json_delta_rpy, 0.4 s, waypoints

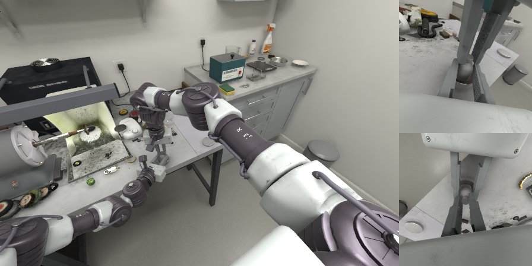R 635 -142 47, 0 0 -100, 41 91 0, 15. L 641 -147 32, 69 -70 -19, -71 -70 0, 28. Camera 129 -43 620, 64 -38 -67, -51 -86 0

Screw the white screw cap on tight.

{"right": {"position": {"x": 0.2, "y": 0.0, "z": -1.0}, "rotation": {"roll": 0.0, "pitch": 0.1, "yaw": -0.5}, "grip": 0.30}, "left": {"position": {"x": 0.2, "y": 0.0, "z": -0.1}, "rotation": {"roll": 0.0, "pitch": 0.1, "yaw": 0.5}, "grip": 0.37}}
